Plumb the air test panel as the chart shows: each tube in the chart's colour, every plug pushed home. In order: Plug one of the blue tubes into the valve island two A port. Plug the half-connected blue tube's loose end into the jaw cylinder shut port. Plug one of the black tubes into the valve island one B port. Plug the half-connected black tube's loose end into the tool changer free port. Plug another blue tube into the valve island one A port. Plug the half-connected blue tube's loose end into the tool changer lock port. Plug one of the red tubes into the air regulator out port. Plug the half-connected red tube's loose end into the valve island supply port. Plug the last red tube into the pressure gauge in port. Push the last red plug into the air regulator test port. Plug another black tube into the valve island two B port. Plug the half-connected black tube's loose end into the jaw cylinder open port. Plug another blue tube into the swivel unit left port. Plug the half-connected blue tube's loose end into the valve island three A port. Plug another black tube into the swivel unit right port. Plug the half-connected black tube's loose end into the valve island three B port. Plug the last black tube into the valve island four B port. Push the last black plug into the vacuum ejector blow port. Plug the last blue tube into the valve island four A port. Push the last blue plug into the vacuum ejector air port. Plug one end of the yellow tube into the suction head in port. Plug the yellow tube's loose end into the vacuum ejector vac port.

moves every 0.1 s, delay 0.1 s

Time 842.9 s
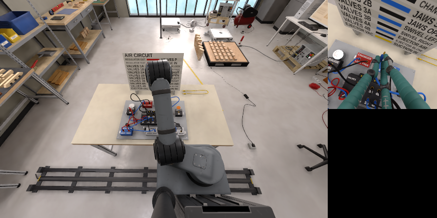C557 R483673413491584554546456577014e497567334 E500557

R508501496492509515500
R508501497492509515500
R507501497491509514500
R506501498489508512500
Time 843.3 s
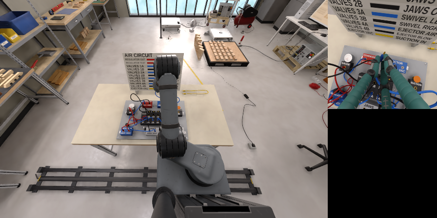C557 R486673411479586546564476573014e504565339 E500557

R505501498487507511500
R504501499486507509500
R504501498484506507500
R503500498483505506500
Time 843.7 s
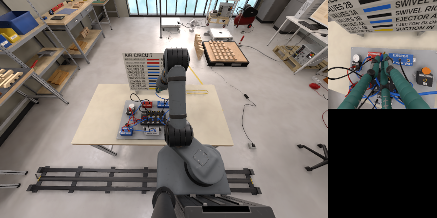C557 R488674410470590533574500567014e513563347 E500557

R503501498483504506500
R503502498482504505500
R502501499482505505500
R503501499483505505500
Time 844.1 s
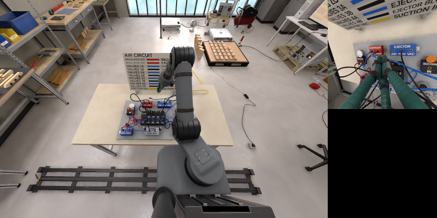C557 R489674409465593511578522559002e520567357 E500557

R502502498483504506500
R502503498483504506500
R502509498486504505500
R501517498489504504500
